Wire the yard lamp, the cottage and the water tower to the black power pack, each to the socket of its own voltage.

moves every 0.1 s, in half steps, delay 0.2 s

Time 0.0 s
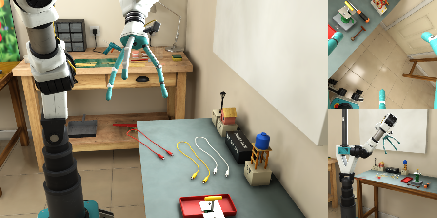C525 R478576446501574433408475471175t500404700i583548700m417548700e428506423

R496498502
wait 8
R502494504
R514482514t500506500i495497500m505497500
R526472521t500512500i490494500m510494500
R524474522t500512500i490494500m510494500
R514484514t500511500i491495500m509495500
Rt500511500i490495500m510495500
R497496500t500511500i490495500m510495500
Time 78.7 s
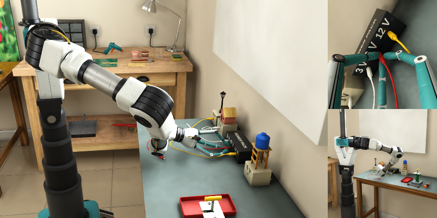C525 R566670522592536513464593495008t500486699i508504698m493504699e491587443

Rt500506498i492496497m509495496
R502496501t500514495i481490492m520489491e495506496
R504496501t500523491i471484485m530483484e492510494
R509496502t500524490i469482483m532481482e491514492
R513498503e492512494
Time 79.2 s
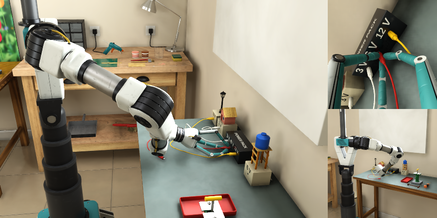C525 R566670522592536513464593495006t500488698i507504698m494504698e490588443

R516498503e495508496
R519496502
R520496501
R522498502
R517500501
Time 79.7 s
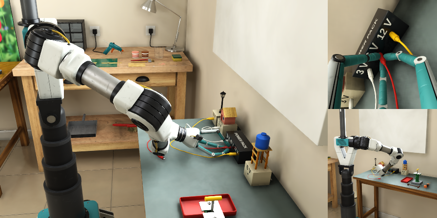C525 R568670523592536513464593495005t500489697i507505698m495505698e489589442

R517500501
R517502501
hold
hold
R512502502t500519493i474483486m527482485
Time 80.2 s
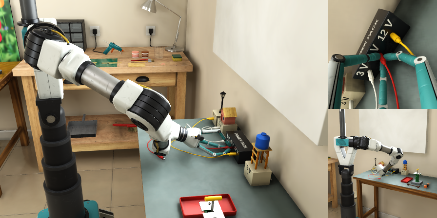C525 R569670523592536513464593495005t500489696i506505698m495505698e489589443

R507500501t500514496i480487491m521486490
R502500501t500510497i484489493m516488492
R496498502t500508498i487491495m513490494
R492498501t500506499i490493496m511492496
R489496501t500505499i491494496m509493496e492508491
Rt500505499i492495497m508494497e492510491
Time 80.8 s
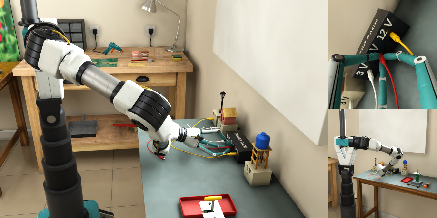C525 R568670523592536513464593495006t500487698i507505698m494505699e489590442

Rt500505499i493496497m508495497
Rt500504499m507495497
Ri493497498
Ri494497498m507496497
Rm506496497
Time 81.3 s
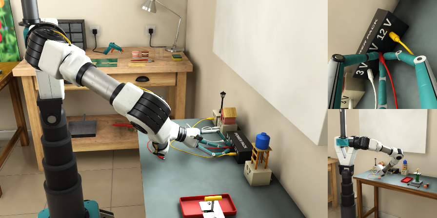C525 R568670523592536513464593495007t500486698i508504699m494504699e488591441

R490498500t500502499i497499498m503498498
R486498499t500499501i503502500m496502500
R477496500t500497501i506504500m492504500
R471494497t500497501i507504501m491505501
R466486498m494503501
R461478497499502502500t500499500m498501500
R460466499498512509500
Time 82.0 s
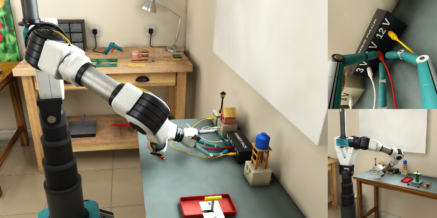C525 R564669522592536513464593495020t500483699i514508699m486508699e487591440

R459456500498520519500
R448452504499528527500
R435450504500532531500e516478513
R418456503500534531500
R409458501502534532500
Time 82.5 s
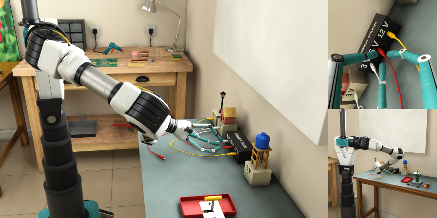C525 R555663521589546502454589499022t500482699i515509699m485509699e488588440

R401464502502534532500
R393468501505534532500
R389474500505534532500
R388478499508534532500e503512518
R389484497510532532500e501512518
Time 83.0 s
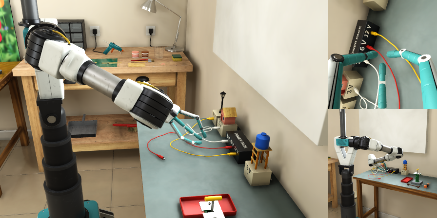C525 R534656520573566484436575515022t500482699i515509700m485509699e491589445

R392488497512534530500e498514512
R396494498512534530500e504502508
R403500499515534530500e511482506
R414506498516534528500e514462499
R426512496516534528500e513454487
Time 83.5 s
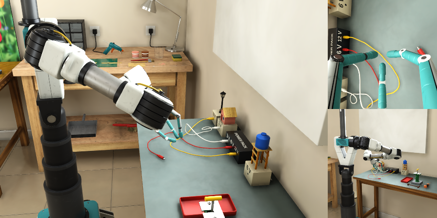C525 R510655518551582475427557537022t500482699i515509700m485509699e492590448

R440516495519534528500e505454478
R453520498520532526500e498460470
R470520499518528522500e492474465
R484518500513520516500
R494510501508512509500
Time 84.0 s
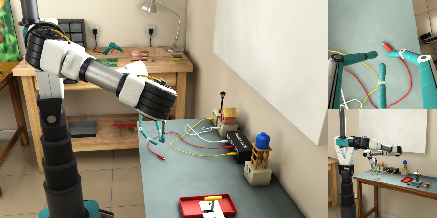C525 R494659517528593477429536561022t500482699i515509700m485509699e493582445

hold
hold
hold
R509524489
R520548478
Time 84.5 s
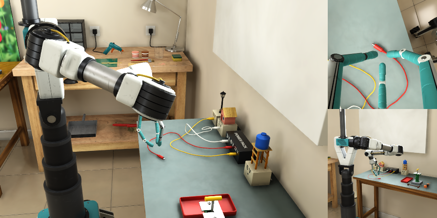C525 R493661517521596479432529568022t500482699i515509700m485509699e492582443

R520558475
R513548484500500500500
R504532495
R500522500
R504512495
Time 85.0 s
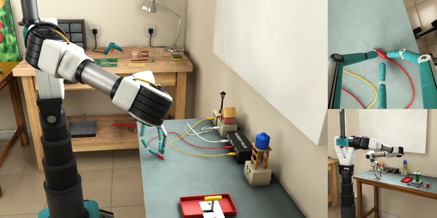C525 R496670514520596479432529568022t500482699i515509700m485509699e490585440

R508504491
R508502491
hold
hold
hold
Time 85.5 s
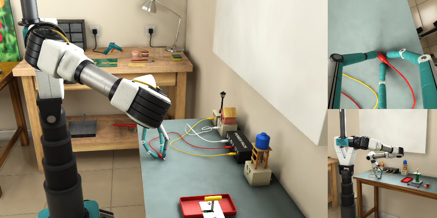C525 R498673512521596479432529568022t500483699i515509700m485509699e489585438

R498500499t500499501i497499500m502499500
R500500497i496498500m504498500
R498500499495500496500i496498500
R496500502489500488500t500499500i496497500m504498500
R493500505483500483500i496497500m504498500
